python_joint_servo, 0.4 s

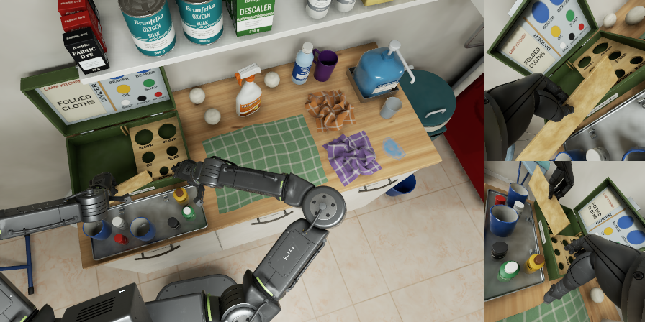R joints 124 52 -124 123 93 -38 17, 459 -114 1088, 0 0 -100, 61 79 0, 81, tips 13 -10 103, 18 89 104, 3 90 105, -11 90 102, -24 88 86. L joints 122 37 -122 127 65 -71 102, 478 118 1080, 1 0 -100, -99 -15 -1, 0, tips 15 -32 104, 18 -45 106, 3 -42 105, -11 -40 102, -23 -40 91. Torso joints 779. Base. Camera 117 -214 2077, 36 -7 -93, -17 -98 1
right.servo_j([2.158, 0.901, -2.172, 2.143, 1.621, -0.655, 0.304])
right.gripper.move(0.081)
right.move_thumb(0.013, -0.010, 0.103)
right.move_index(0.018, 0.089, 0.104)
right.move_middle(0.003, 0.090, 0.105)
right.move_ring(-0.011, 0.090, 0.102)
right.move_little(-0.024, 0.088, 0.086)
left.servo_j([2.129, 0.654, -2.122, 2.209, 1.130, -1.233, 1.789])
left.gripper.move(0.000)
left.move_thumb(0.015, -0.032, 0.104)
left.move_index(0.018, -0.045, 0.106)
left.move_middle(0.003, -0.042, 0.105)
left.move_ring(-0.011, -0.040, 0.102)
left.move_little(-0.023, -0.040, 0.091)
torso.move(0.779)
base.move(0.000, 0.000, 0.000)

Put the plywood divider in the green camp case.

right.servo_j([2.158, 0.900, -2.172, 2.144, 1.621, -0.655, 0.305])
left.servo_j([2.113, 0.695, -2.126, 2.174, 1.101, -1.117, 1.613])
left.move_thumb(0.014, -0.064, 0.086)
left.move_index(0.016, -0.026, 0.096)
left.move_middle(0.004, -0.036, 0.101)
left.move_ring(-0.010, -0.035, 0.099)
left.move_little(-0.022, -0.041, 0.091)
